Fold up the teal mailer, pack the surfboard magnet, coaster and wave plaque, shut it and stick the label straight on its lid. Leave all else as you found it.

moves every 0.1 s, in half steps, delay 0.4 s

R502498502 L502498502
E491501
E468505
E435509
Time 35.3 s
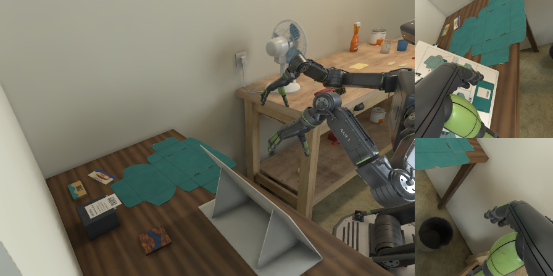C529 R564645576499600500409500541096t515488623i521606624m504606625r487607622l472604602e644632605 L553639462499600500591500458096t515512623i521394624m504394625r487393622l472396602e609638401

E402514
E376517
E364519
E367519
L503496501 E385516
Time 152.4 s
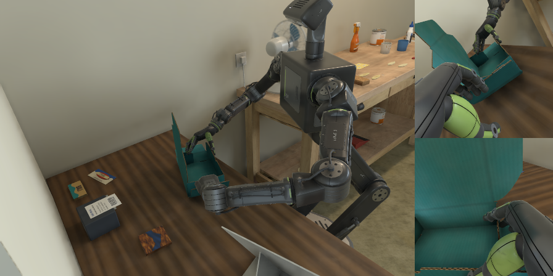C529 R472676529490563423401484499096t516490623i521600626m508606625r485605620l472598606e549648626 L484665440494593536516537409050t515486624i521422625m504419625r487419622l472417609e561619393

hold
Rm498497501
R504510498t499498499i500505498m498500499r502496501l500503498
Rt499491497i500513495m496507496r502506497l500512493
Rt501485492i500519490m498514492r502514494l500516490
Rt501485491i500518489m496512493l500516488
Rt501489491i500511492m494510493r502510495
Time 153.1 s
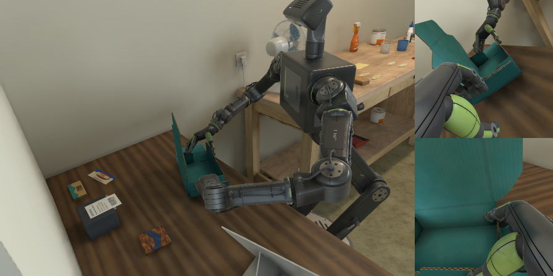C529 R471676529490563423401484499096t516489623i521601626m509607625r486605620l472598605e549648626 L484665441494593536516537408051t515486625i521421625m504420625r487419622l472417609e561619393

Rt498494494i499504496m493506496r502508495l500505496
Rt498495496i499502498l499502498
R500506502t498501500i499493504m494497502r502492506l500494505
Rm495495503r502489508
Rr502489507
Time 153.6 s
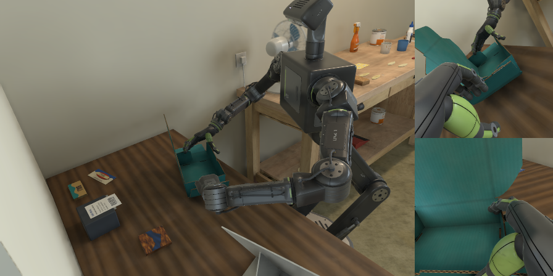C529 R472677528491563423401485499096t517471613i522620616m509622615r486622612l472617592e548648626 L484665440494593536516537409051t515486625i521421625m504420625r487419622l472417609e561619393

Rt500503502l500498502
Ri500499501m495500501r502493503
Rl500499501
Ri500499500m495500500l500498501
R502508502t500502502i500498500m495500500r502493503
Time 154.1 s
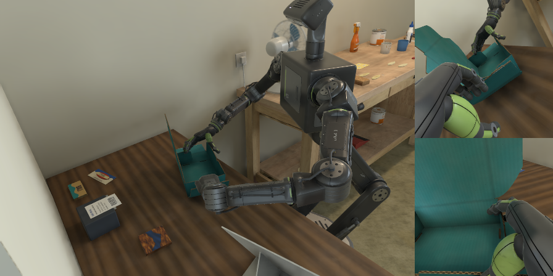C529 R472676529491563423401484499096t515470611i521613619m509619616r486620615l472612597e548648626 L484665440494593536516537408051t515486625i521421625m504420625r487419622l472417609e561619393

R502510502 L502502504500498500500
L509526513502492500500
Rt499502501i500499501m495500501r502493504l500499501 L513548528504488500500e519512496
Rt499501500i500500501l500498502 L502532549504490500500
Rm495500501r502493504 L488504567
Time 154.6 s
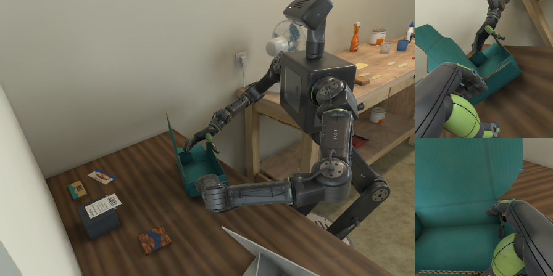C529 R472677528491563423401484499096t516472614i521611620m509617617r486618616l472609598e548648625 L484665441494593536517537409051t515486625i521421625m504420625r487419622l472417609e561619393

R500510502i500500501m495500501r502492503l500497502 L481490576502500502500
L481488578502500502500
Rr501493503 L481486578508500503500
Rt500498499 L481486578512500503500e469514521
L481492574510500501500e467512522
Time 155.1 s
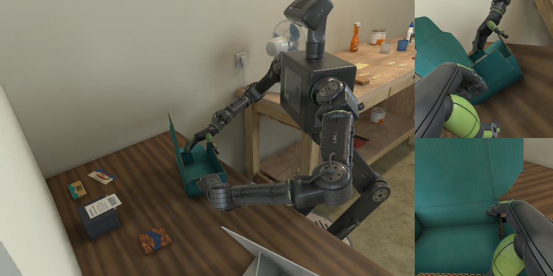C529 R472677528491563423401484499096t515475615i521610621m509615619r486616618l472608600e548649626 L484671452491592538522539411051t515486625i521420625m504420625r487420622l472417609e562622393

L482496570m499500500e465512524
Rt500499500i500499500m495501501r502492503l500499501 L484506565498500500500e465508524
Rt500498499i500510493m497507496r502507493l501510493 L487512557490500499500i500497501
R504510500i500511493m496507495r503507493 L492516537482500496500i500496501m500497501
Rm495506494r504506493 L498514520480500496500i500495501m500496501
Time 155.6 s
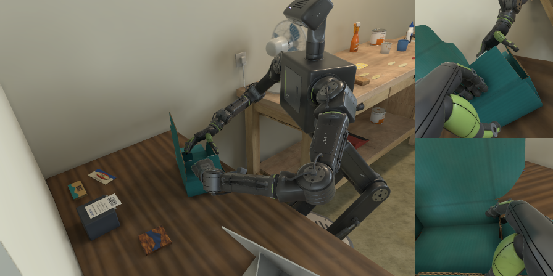C529 R471677529491563423401484499096t515475615i521610622m509615620r485616618l472606601e548649625 L478668475490589545522546414049t515486625i521423625m504422625r487420622l472417609e552626400

Rt500499499i500504497m494502497r504503496l500504496 Lm500496501
R502506500t499498499m493501499r505502498l499504496 L502506502i500499500
Rm493500500r506501499 Li500501500m500495502
Rm492499501r506500501 L500498500500500500500
Rr507499501 Lm500495502
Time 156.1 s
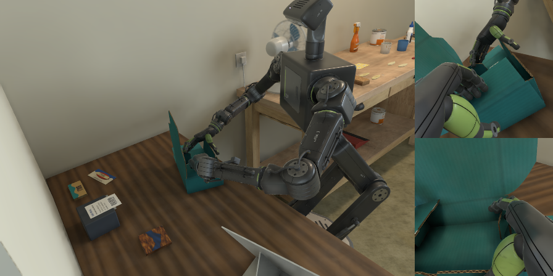C529 R472678529492563423401486499096t515473614i522620615m509624613r484624610l473614595e548649625 L476670483491593534523536409050t515486625i521419626m504422624r487420622l472417609e545624403

Rm491498502r507498502
Rm490497502l499504497
Rt500501500r508497502 Lm501496501
Rm489496502
R502508500r509497502 L502508498496500498500
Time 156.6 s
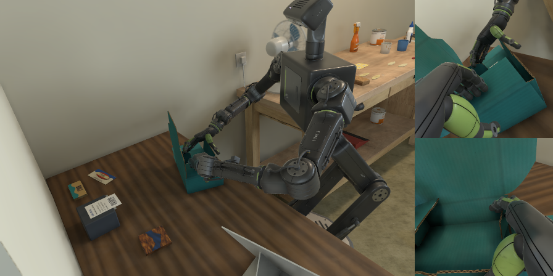C529 R472678529491563423401485499096t515471613i522621614m509624613r485625610l472615594e548649625 L476670483491593535523536409051t515486625i521420626m504420626r487420622l472417609e545624403

R502510500m488496502r509496502 L504514498494500497500m500498500
Rr510496502 L504518502486502496500
Rm487495501 L503520506479502493500
Rt501499500r511496501 L501524506475500493500m500502500
Rm486496501 L502528504475500493500
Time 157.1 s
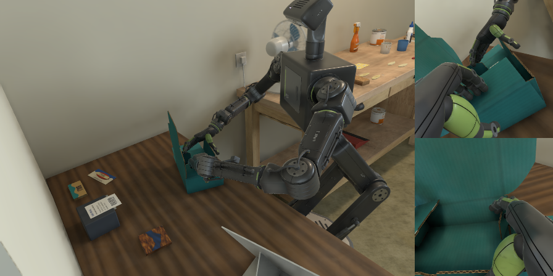C529 R472678529491563423401485499096t514473614i522621614m509623615r485624611l471618591e549649625 L476671483491594534523535409052t515486625i521420626m504418626r487420622l472417609e545624403

Rt501499500m486496501 L502532502475502493500m500503500
Rm485496501r512496502 L502534500475502493500m500503500
L500526496483500494500i500503499m500503500
R502510496m484496501 L501516492490498497500m500503500
Rm484496500r513496501
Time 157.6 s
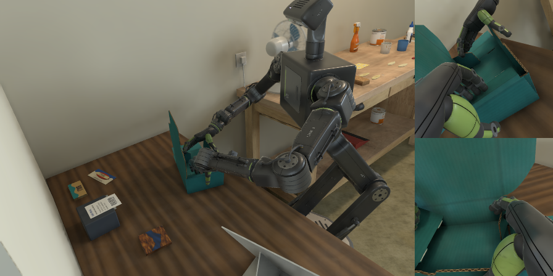C529 R471678529490563423401484500096t515472614i522621614m508622616r485623611l471618591e549649625 L476675484496598517524517404053t515486625i521419626m504417626r487420622l472417609e540621406

Rt500501500m483496500 Li500503500m500503500
Rr514495501
Ri499500501m484496501r511495501
R500510496t499503502m493498501r505493504l500495504 Li500504500m500503500
R498510496t499506503i499498501m495498501r503494504
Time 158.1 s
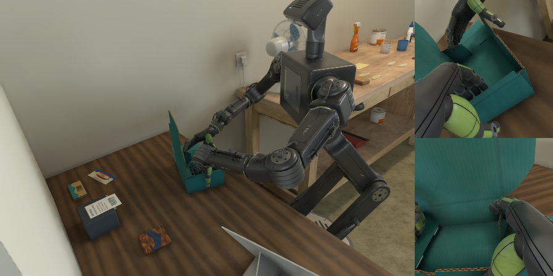C529 R472678529490563423401484500096t516472614i522621614m508622616r485623612l471618591e549649625 L476679484498600507524508403052t515486625i521419625m504419625r487420622l472417609e536619409

R496510496m496498501
R496510496t500505502i500497501m495497501r502494504l500498502 Li500503501m500503500
R498510496m495498501
Rt499501500i500499500r502498500l500504496
Rt499499500i500501500r502500499 Lm500501500
Rt499498499m495500500
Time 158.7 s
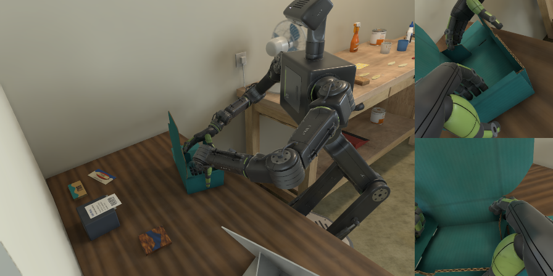C529 R471678529490563423401484499096t516477616i521619615m509621616r486622613l471613595e548649625 L476679484498600507524507403050t515486625i521421625m504421625r487420622l472417609e536619409

Rt500499500m497499501r502493505l500497503
R498510498r502493505
R496510498t500499500r502496503l500498502 Lm499500500
R496510496t500499499r502499500l501502499 Li500502499
R494510495r502500499l500503498 Li500501499m500499500
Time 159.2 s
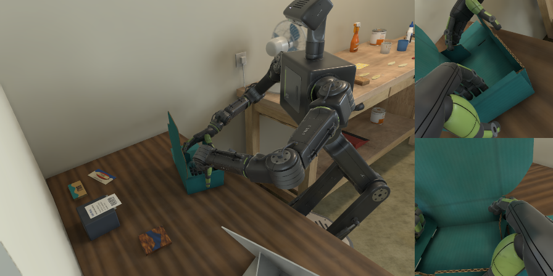C529 R470678528490563423401484499096t515477616i522619616m509621616r485622612l471617592e548649624 L476679484498600507524507403050t515486625i521421626m504421625r487420622l472417609e536619409

Rt499499499m494500500l500502498 L500502496
Rr503498500
Rm493499500 Li501501500
Rm492499500r504497501
Rm491499501r504497501
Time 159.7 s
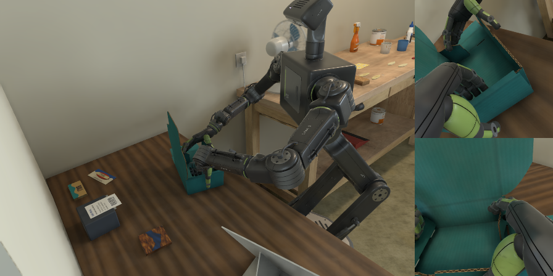C529 R469678528491563423401484499096t516474615i522619616m511620617r486622613l471616593e547649624 L476680483498600507524507403050t515486625i521421625m504421625r487420622l472417609e536619408

R500508500m490499501 Li500501500
R498508500m490499501r505497501
R496510498m489499501r506496502 Li500500501
R494510497m489499501
Rt499500501m488499501r506496502 Li500501500
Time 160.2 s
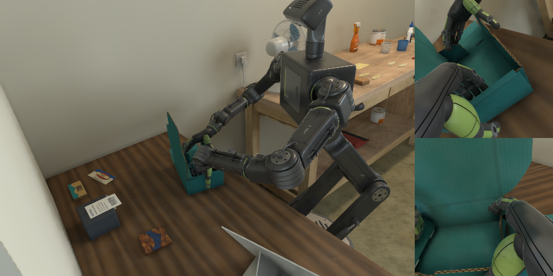C529 R469678528491563423401485499096t516474615i522619616m510620616r485622612l472614595e546649624 L476680483498600506524507403050t515486625i522421625m504420625r487420622l472417609e536619409

Rr507495503 Li499501500
Rm487498500r507495503
Rr507494503
Rt500501500i499500500m486497500r508493503l500502498 Li500502500
R500512498t501501500
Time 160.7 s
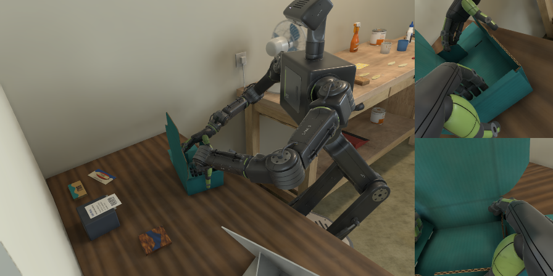C529 R468678528490563423401484499096t515474615i522619616m508620617r485622612l472614595e546649623 L476680483498600506524507403051t515486625i521420626m504420625r487420622l472417609e536619408

R498512498m485498501r509492503
R496510498
R496512496m484499500r509492503
R496512496 Li500502499
Rm483499499r510491504
hold
R504514498m483500499
